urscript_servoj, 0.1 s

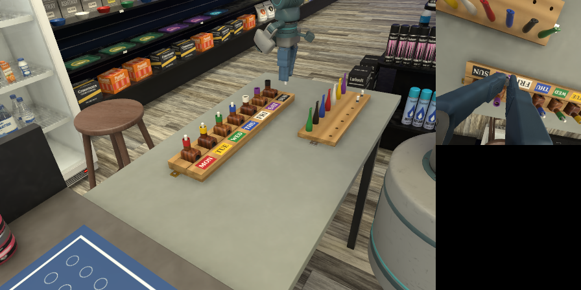R joints 11 40 90 1 50 -29, 621 -114 148, -1 2 -100, -28 96 2, 7. Torso joints 248. Base. Camera -75 642 559, 69 -47 -55, -60 -80 -8
servoj([0.1978, 0.6958, 1.5789, 0.0248, 0.8804, -0.5007])
rq_move(235)
set_torso([0.248])
set_base([0.000, 0.000, 0.0000])

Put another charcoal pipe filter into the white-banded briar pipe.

servoj([0.1269, 0.7530, 1.4719, 0.0440, 0.9261, -0.4403])
rq_move(254)
set_base([0.000, 0.000, 0.0002])
